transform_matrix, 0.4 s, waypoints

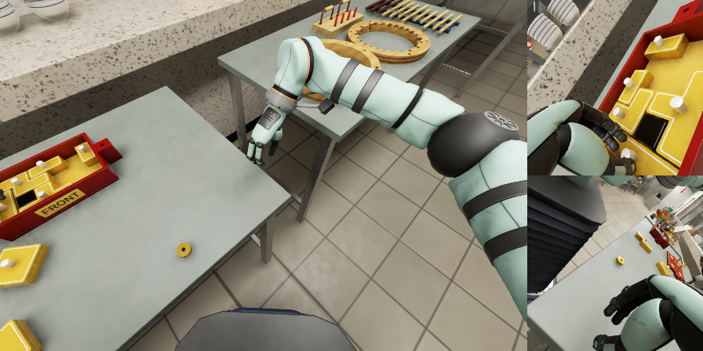R 509 16 92, 0 0 -100, -71 71 0, 22, tips 13 22 104, 20 57 105, 5 57 105. L 384 605 61, 2 4 -100, -91 -42 -3, 18, tips 12 -24 105, 20 -55 106, 5 -55 105. Base. Camera 202 6 472, 56 3 -83, 4 -100 -1
right matrix: -0.708 -0.706 0.000 0.509 -0.706 0.708 0.001 0.016 0.000 0.001 -1.000 0.092; gripper: 0.022; thumb: 0.013 0.022 0.104; index: 0.020 0.057 0.105; middle: 0.005 0.057 0.105
left matrix: 0.424 -0.906 0.019 0.384 -0.905 -0.423 0.041 0.605 -0.029 -0.035 -0.999 0.061; gripper: 0.018; thumb: 0.012 -0.024 0.105; index: 0.020 -0.055 0.106; middle: 0.005 -0.055 0.105
base: 0.000 0.000 0.000

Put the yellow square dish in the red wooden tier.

right matrix: -0.708 -0.706 0.000 0.510 -0.706 0.708 0.001 0.016 -0.001 0.001 -1.000 0.093
left matrix: 0.709 -0.706 0.004 0.392 -0.706 -0.709 0.008 0.562 -0.003 -0.009 -1.000 0.087; gripper: 0.022; thumb: 0.012 -0.022 0.105; index: 0.020 -0.057 0.106; middle: 0.005 -0.057 0.105
base: 0.001 -0.001 0.000
